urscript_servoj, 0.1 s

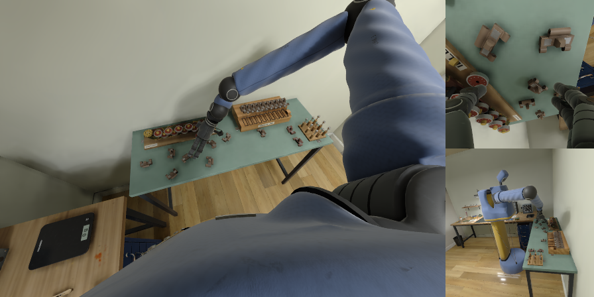R joints 98 38 -123 125 -34 -10 11, 602 -11 869, 8 48 -87, -92 38 12, 131, tips 0 -78 177, 15 76 178, -15 76 178. Torso joints 729. Base. Head -16 57. Camera 124 -25 1531, 52 -15 -84, -27 -96 0
servoj([1.7076, 0.6695, -2.1408, 2.1777, -0.5903, -0.1779, 0.1972])
rq_move(35)
set_thumb([0.000, -0.078, 0.177])
set_index([0.015, 0.076, 0.178])
set_middle([-0.015, 0.076, 0.178])
set_torso([0.729])
set_base([0.000, 0.000, 0.0000])
set_head([-0.2778, 0.9946])

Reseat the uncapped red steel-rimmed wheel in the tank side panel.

servoj([1.7238, 0.6588, -2.1367, 2.1767, -0.6291, -0.1810, 0.2739])
rq_move(62)
set_thumb([0.000, -0.072, 0.177])
set_index([0.015, 0.064, 0.178])
set_middle([-0.015, 0.064, 0.178])
set_base([0.000, 0.000, -0.0002])
